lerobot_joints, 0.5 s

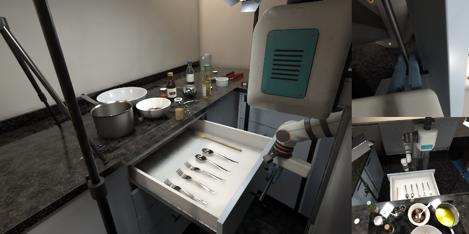R joints -62 3 121 16 -51 83, 90 -188 34, 16 20 -97, 99 0 16, 11. Torso joints 856. Camera -32 482 598, 60 -68 -42, -77 -63 -7
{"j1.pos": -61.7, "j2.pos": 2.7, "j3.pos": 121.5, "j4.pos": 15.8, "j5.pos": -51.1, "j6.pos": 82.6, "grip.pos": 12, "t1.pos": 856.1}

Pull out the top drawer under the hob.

{"j1.pos": -61.5, "j2.pos": 2.8, "j3.pos": 122.7, "j4.pos": 14.9, "j5.pos": -54.4, "j6.pos": 83.5, "grip.pos": 25, "t1.pos": 855.9}
